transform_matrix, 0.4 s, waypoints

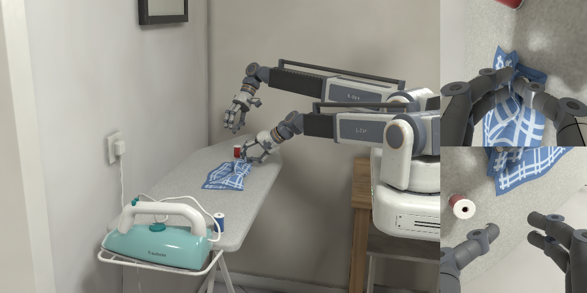R 666 -399 1008, 26 53 -81, 27 77 58, 30, tips 0 -24 145, 12 23 147, -12 23 147. L 591 -318 916, 76 -16 -63, -65 -12 -75, 0, tips 0 8 144, 12 -7 146, -12 -8 146. Camera 209 1355 1451, 27 -92 -28, -96 -28 0
right matrix: -0.929 0.266 0.258 0.666 0.366 0.767 0.527 -0.399 -0.057 0.584 -0.809 1.008; gripper: 0.030; thumb: 0.000 -0.024 0.145; index: 0.012 0.023 0.147; middle: -0.012 0.023 0.147
left matrix: -0.041 -0.650 0.759 0.591 -0.980 -0.123 -0.158 -0.318 0.196 -0.750 -0.632 0.916; gripper: 0.000; thumb: 0.000 0.008 0.144; index: 0.012 -0.007 0.146; middle: -0.012 -0.008 0.146

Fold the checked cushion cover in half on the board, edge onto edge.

right matrix: -0.930 0.261 0.257 0.667 0.361 0.770 0.526 -0.399 -0.060 0.583 -0.811 1.008; gripper: 0.029; index: 0.012 0.022 0.147; middle: -0.012 0.022 0.147
left matrix: -0.044 -0.650 0.759 0.586 -0.981 -0.117 -0.157 -0.317 0.190 -0.751 -0.632 0.916; thumb: 0.000 -0.004 0.139; index: 0.012 0.002 0.142; middle: -0.012 0.002 0.142
